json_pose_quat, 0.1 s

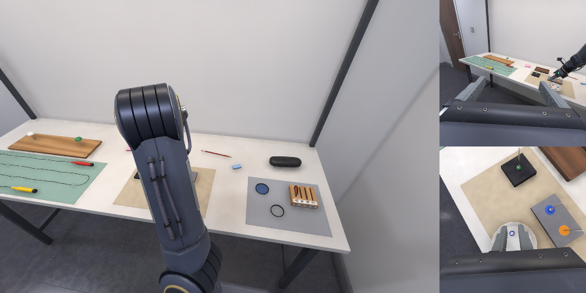R 285 -512 873, 43 -23 -87, -47 -88 0, 22. L 383 32 1105, 47 -87 -13, -88 -47 -1, 110. Camera -16 -84 1509, 12 -74 -66, -99 -16 0
{"right": {"position": [0.285, -0.512, 0.873], "rotation": [0.059, 0.939, -0.236, 0.244], "gripper": 0.022}, "left": {"position": [0.383, 0.032, 1.105], "rotation": [0.336, 0.644, -0.389, 0.567], "gripper": 0.110}}

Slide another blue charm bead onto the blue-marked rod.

{"right": {"position": [0.284, -0.506, 0.847], "rotation": [0.057, 0.941, -0.219, 0.250]}, "left": {"position": [0.383, 0.032, 1.104]}}
